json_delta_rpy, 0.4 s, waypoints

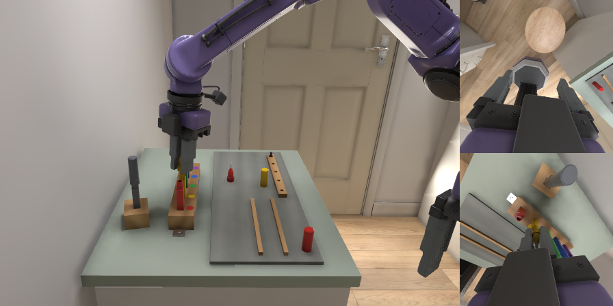R 534 -524 110, 6 -4 -100, 34 -94 6, 17. L 475 -7 165, 0 0 -100, 0 -100 0, 94. Camera 834 57 421, -54 -74 -40, -82 58 3

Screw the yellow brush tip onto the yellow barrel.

{"right": {"position": {"x": -0.5, "y": 0.3, "z": -2.3}, "rotation": {"roll": -1.7, "pitch": 3.3, "yaw": 51.3}, "grip": 0.00}, "left": {"position": {"x": -0.3, "y": 0.0, "z": 0.2}}}
